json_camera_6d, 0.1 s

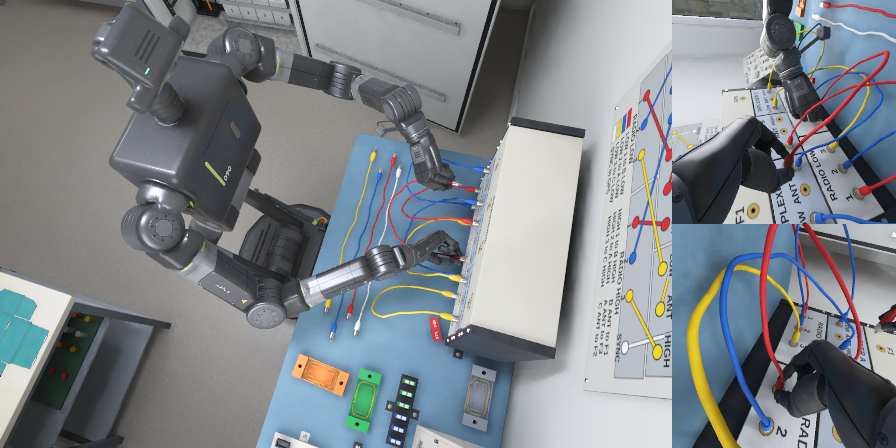R 317 87 1070, 88 43 21, 37 -89 26, 0, tips 13 36 124, 17 58 125, 7 45 63, -10 43 56, -22 42 51. L 274 -103 995, 81 36 46, 24 -92 30, 2, tips 12 -35 124, 16 -59 125, 7 -45 64, -10 -43 57, -22 -42 52. Base. Camera 1150, -12 -34 -93
{"right": {"position": [0.317, 0.087, 1.070], "rotation": [-0.297, 0.147, 0.944, 0.375, -0.891, 0.257], "gripper": 0.000, "thumb": [0.013, 0.036, 0.124], "index": [0.017, 0.058, 0.125], "middle": [0.007, 0.045, 0.063], "ring": [-0.010, 0.043, 0.056], "little": [-0.022, 0.042, 0.051]}, "left": {"position": [0.274, -0.103, 0.995], "rotation": [-0.529, 0.140, 0.837, 0.236, -0.923, 0.303], "gripper": 0.002, "thumb": [0.012, -0.035, 0.124], "index": [0.016, -0.059, 0.125], "middle": [0.007, -0.045, 0.064], "ring": [-0.010, -0.043, 0.057], "little": [-0.022, -0.042, 0.052]}, "base": [0.000, 0.000, 0.000]}

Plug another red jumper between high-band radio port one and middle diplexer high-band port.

{"right": {"position": [0.325, 0.093, 1.065], "rotation": [-0.292, 0.148, 0.945, 0.379, -0.889, 0.257], "gripper": 0.000, "thumb": [0.018, 0.070, 0.107], "index": [0.023, 0.025, 0.107], "middle": [0.006, 0.045, 0.063], "ring": [-0.010, 0.043, 0.056], "little": [-0.022, 0.042, 0.051]}, "left": {"position": [0.274, -0.103, 0.995], "rotation": [-0.530, 0.139, 0.836, 0.236, -0.923, 0.303], "gripper": 0.000, "thumb": [0.014, -0.043, 0.122], "index": [0.017, -0.051, 0.124], "middle": [0.007, -0.045, 0.064], "ring": [-0.011, -0.043, 0.057], "little": [-0.022, -0.042, 0.052]}, "base": [0.000, 0.000, 0.000]}
